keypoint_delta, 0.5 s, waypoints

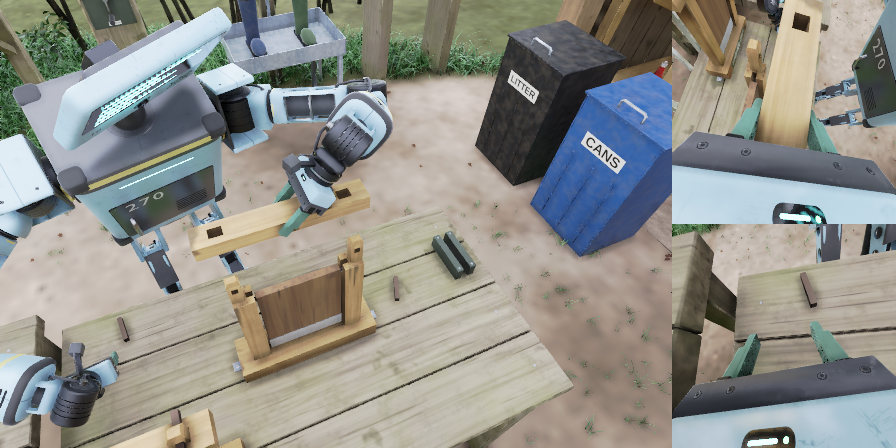R -596 1002 374, -34 70 63, 88 0 48, 71. L -117 638 531, -63 73 -25, -37 0 93, 56. Base. Camera 1071, -1 78 63, 100 1 0

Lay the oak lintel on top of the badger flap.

R500500500 L525513435504499487497498506 B500500500
